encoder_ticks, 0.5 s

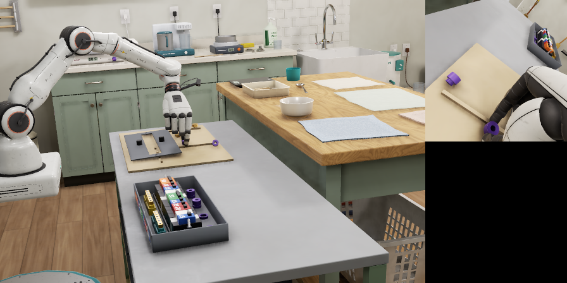R joints -25 41 77 -63 97 96, 666 137 36, 0 0 -100, 0 -100 0, 7, tips 22 45 176, 22 85 178, 9 62 97, -14 57 85, -30 58 77. Torso joints 405. Base. Camera 339 -1883 605, 20 94 -27, 97 -23 -5
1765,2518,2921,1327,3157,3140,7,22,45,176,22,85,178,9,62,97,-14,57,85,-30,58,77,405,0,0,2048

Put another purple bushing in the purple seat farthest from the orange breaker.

1808,2448,2972,1312,3153,3099,0,22,60,173,24,70,173,9,63,90,-14,60,80,-31,59,73,405,0,0,2048
